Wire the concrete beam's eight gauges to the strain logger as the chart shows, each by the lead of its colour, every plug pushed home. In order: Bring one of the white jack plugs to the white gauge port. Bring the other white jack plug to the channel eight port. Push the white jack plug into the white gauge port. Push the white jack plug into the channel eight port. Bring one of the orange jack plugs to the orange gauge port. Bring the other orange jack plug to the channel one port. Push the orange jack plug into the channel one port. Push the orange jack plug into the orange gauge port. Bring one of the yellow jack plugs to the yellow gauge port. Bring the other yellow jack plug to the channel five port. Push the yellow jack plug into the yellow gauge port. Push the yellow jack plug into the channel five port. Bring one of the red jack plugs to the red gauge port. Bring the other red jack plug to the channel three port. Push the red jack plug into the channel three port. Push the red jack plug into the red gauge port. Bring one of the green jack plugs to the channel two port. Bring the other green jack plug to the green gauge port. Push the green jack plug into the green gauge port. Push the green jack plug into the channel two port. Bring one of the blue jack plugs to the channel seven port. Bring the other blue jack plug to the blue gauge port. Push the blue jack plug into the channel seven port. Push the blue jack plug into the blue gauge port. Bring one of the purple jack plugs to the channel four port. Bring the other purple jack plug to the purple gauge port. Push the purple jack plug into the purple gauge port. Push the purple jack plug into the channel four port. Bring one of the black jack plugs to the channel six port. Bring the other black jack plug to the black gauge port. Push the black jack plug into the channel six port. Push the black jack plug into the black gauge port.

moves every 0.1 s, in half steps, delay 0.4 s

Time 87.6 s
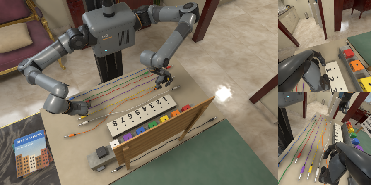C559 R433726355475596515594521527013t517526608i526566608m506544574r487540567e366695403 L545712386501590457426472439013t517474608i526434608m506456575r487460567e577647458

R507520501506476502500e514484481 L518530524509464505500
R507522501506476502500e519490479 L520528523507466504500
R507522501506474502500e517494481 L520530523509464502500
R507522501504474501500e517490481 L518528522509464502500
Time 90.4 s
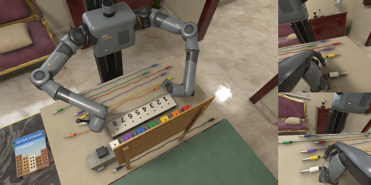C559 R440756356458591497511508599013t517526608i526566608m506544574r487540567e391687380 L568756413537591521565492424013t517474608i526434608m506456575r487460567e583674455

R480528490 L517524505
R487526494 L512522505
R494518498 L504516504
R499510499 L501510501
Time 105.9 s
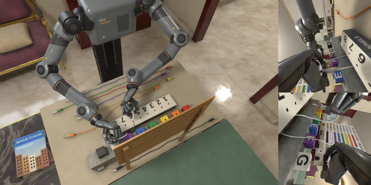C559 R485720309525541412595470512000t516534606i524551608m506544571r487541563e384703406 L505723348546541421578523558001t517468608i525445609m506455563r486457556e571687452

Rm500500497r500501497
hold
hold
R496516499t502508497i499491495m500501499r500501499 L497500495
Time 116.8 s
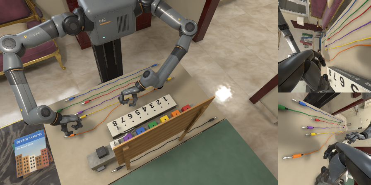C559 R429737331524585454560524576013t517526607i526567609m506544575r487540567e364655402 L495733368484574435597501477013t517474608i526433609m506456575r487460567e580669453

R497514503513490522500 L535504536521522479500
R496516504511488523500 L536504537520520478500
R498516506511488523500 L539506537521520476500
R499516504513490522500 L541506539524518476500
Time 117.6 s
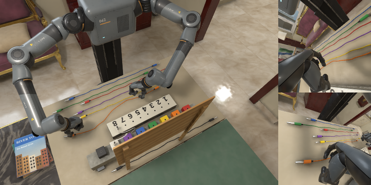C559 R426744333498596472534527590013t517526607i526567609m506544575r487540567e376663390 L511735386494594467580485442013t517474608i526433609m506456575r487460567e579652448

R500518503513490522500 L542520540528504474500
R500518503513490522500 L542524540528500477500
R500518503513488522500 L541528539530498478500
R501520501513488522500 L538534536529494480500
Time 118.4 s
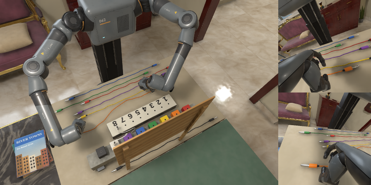C559 R424752335470595487510517598013t517526607i526567609m506544575r487540567e394671380 L530745405525597507572486432013t517474608i526433609m506456575r487460567e573649442

R499510501503496508500 L509526511508496494500
R500506500502498504500 L505514507
L501504501501500499500
hold
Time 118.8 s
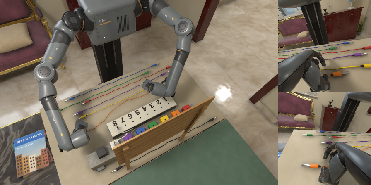C559 R424756335459591493503509600013t517526607i526567609m506544575r487540567e403674378 L536754410532592524575491434013t517474608i526433609m506456575r487460567e569657439

hold
R493504499 L504506504
R484510500500498500500 L513512509
R476518497 L519520514
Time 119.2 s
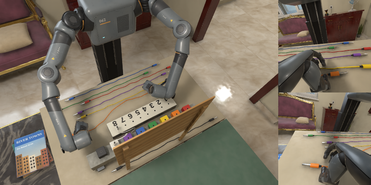C559 R424757335458590493502509600013t517526607i526567609m506544575r487540567e405675377 L537755411534590526575491434013t517474608i526433609m506456575r487460567e569658438

R473524495500498500500 L522524517
R480526496 L519526514
R487522497499498499500 L513524509
R494516498 L507518504
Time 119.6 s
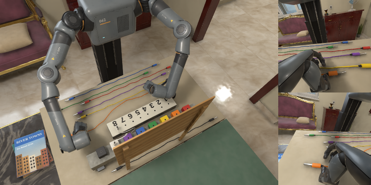C559 R422758335458590493501509600013t517526607i526567609m506544575r487540567e405675377 L538757412534590526575491434013t517474608i526433609m506456575r487460567e569659439

R499510499 L504514501
L504512501
R501504499 Li500499502
Rt500503500i500498500 Lt500497500i500500502
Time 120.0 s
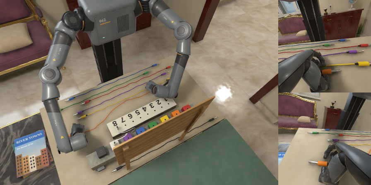C559 R417764333459591492500509600013t517526607i526567609m506544575r487540567e406678378 L542762415533590527575492435013t517474608i526434608m506456575r487460567e570662441

Rt500505500i500495500 Lt500495500i500503502
Li500498502
Ri500496500
Ri500496500
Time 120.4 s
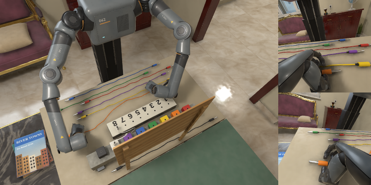C559 R417764334459591492500509600013t517526607i526566609m506544575r487540567e406678378 L542762415533591527575492435013t517474607i526434607m506456575r487460567e570662441

Rt500502500i500496500 Lt499499500
Ri499496501 Lt499502500i500499502
Rt499503501i500498501 Lt500500499i500501501m500500498r500500498
Rt500501500i500499500 Lt500497499i500504500m500500497r500500497
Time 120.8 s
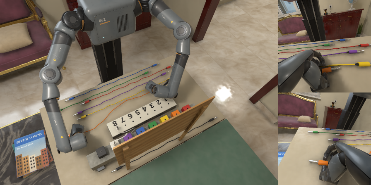C559 R417764333459591492500509600005t518530607i525560608m506544575r487540567e406678378 L542762415533591527575492435008t518469607i526434607m506456575r487460567e570662441

Rt500504499i500496498m500500498r500500498 Lm500500497r500500497
R503504500501500501500t500506497i499493496m500500497r500500497 Lm500500497r500500497
Rt500506498m500500497r500500497 Lt500498500i500503501m500500497r500500497
Rt500506498m500500497r500500497 Lm500500497r500500497
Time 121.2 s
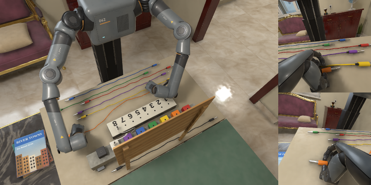C559 R417764334459591492500509600003t518531608i525558609m506544575r487540567e406678378 L541763415533591527575492435007t518469606i526435606m506456573r487460565e570662441

Rm500500497r500500497 Lt500498500i500503501m500500497r500500497
Rm500500497r500500497 Lt500498500m500500497r500500497
Rm500500497r500500497 Lt500497500i500503501m500500497
Lm500500497r500499498
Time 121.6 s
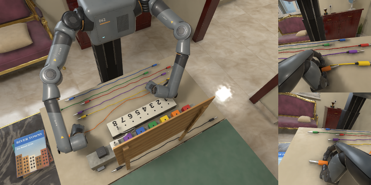C559 R417764334458591492500509600001t518532607i525557608m506544572r487540564e406679378 L542763415533590527575492435004t518467606i525437606m506456570r487460562e570662441

Rm500500497r500501497 Lm500500497
Lt500497499i500503500m500499498
Rm500500497 Lr500499499
Rm500501498r500501499
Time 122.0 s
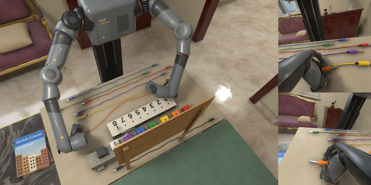C559 R417764334458591492500509600001t518532607i525557608m506544568r487540560e406678378 L542763415533590526575491435002t518465606i525439606m506456566r487460558e570662441

Li500503501r500499499
L504504498r500499499
L504502498
L504502498t500497499i500503500
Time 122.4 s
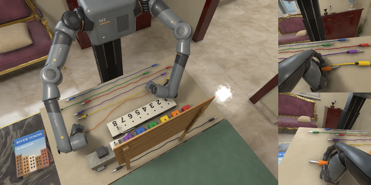C559 R417764334458591492500509600002t518532607i525557608m506544564r487541557e406678378 L542763415533590526575491435001t518465606i525439606m506455564r487458557e570662441

Li500504500
hold
Lt501496499
hold
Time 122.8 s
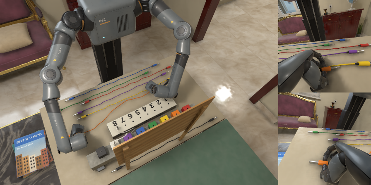C559 R417764333458590492500509600002t518532607i525557608m506545564r487542557e406678378 L542762415533590526575491434001t518465606i525440607m506455564r486457556e571662441

hold
Li500504499
hold
hold
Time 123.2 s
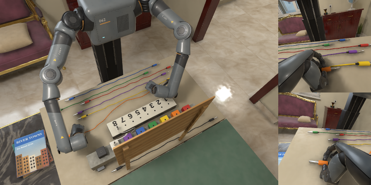C559 R417764333458590492500509600002t518532607i525557608m506545564r487542557e406678378 L542762415533590526575491434001t517465606i525440607m506455564r486457556e571662441

R501500501t501512495i499489494m500500501 L504500498t502490496i499509496m500501501r500500501
R503494500t503519491i499482489r500500501 L504496498t503482491i499516492m500501502
R506480500499500499500t504522489i499481487r500501500 L503484497497500500500t504478488i498520488m500500501
R511466502497502495500t504518491i499484490m500500498r500501499 L498468496494498500500t504482490i499517490m500499499
R517450505494504489500t504513494i499488493r500501498 L496454496489496504500t504486493i499514492m500499497r500499498
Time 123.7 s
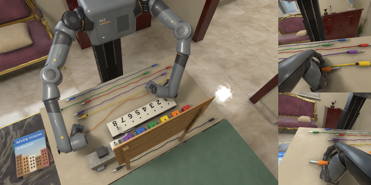C559 R417764333458590492500509600002t518532607i525557608m506545564r487542557e406678378 L542762415533590526575491434000t517464606i525440607m506455564r486457556e571662441

R523440504491504486500t504511496i499490495 L496446496483496504500t504490496i499510495
R529436504488506481500t504512495i499488494 L498444493478494504500m500500499r500500499
R532442507486508477500t505515493i499486492 L501444490473490506500
R530450505484510473500t504513494i499488493 L504448490469488508500
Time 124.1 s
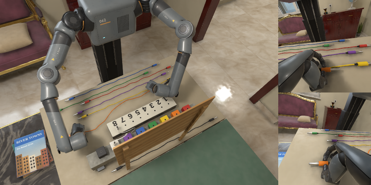C559 R419760333460591491501510600000t515534607i525555608m506545564r486543557e403676378 L542759414533591525575490435000t515462606i525441608m506455565r486457557e572659442

R529458504484510470500t505516493i499486491 L504452490469488508500
R529460504484508470500t505518491i499484489 L506456490469488508500
R530462505484508470500t506520489i499482487 L506456487469486508500
R533464505484510470500t506522487i498480485r500500501 L506458487471484509500
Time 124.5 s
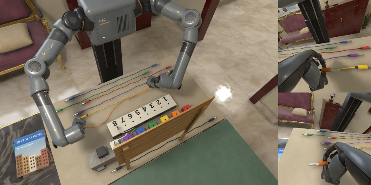C559 R425747334472595484507519598000t515534607i525555609m506545563r486543556e392668380 L542747412529595511579482441000t515463607i525441608m506455562r486457556e580648450

R534464504485510468500t507524486i498479484m500500501 L509460487471484509500
R536464505485508468500 L510462485472484510500
R539464505484508467500t509523487 L509462484472482510500
R540464506485508468500 L510464485472482510500
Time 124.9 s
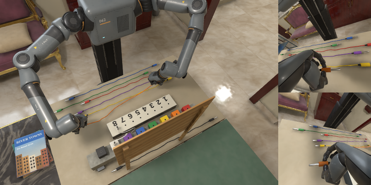C559 R433738335492596473519528594000t514534607i525555609m506545563r486543556e381662386 L542737409524597490585474455000t515463607i525441608m506455562r486457556e587640463

R541464505487508467500 L512466484472482510500
R544464504487508467500 L512466481472480510500
R547464504487508467500 L512468481474480509500
R550464504488508465500 L512472481474480509500
